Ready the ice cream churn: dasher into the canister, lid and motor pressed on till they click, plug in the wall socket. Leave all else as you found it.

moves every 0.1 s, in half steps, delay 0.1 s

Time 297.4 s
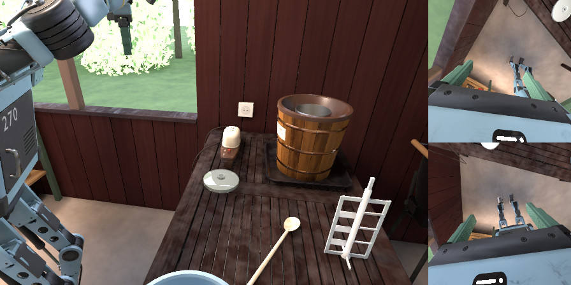C527 R429533456500600500527500404110e421511386 L400524556501600500527500404110e328491540

hold
hold
hold
hold
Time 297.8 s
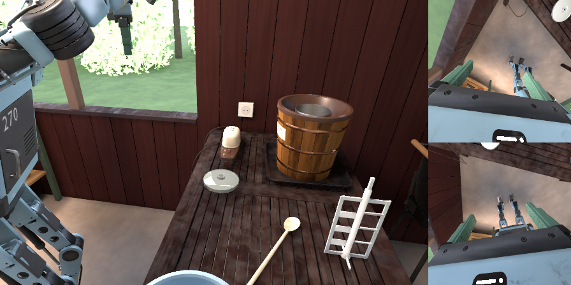C527 R430533456500600500527500404110e421511386 L400524556501600500527500404110e327491540

hold
hold
hold
hold
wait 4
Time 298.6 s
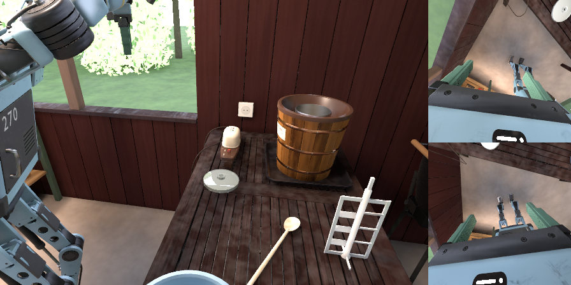C527 R430533456500600500527500404110e421511386 L400524556501600500527500404110e327491540

hold
hold
hold
hold
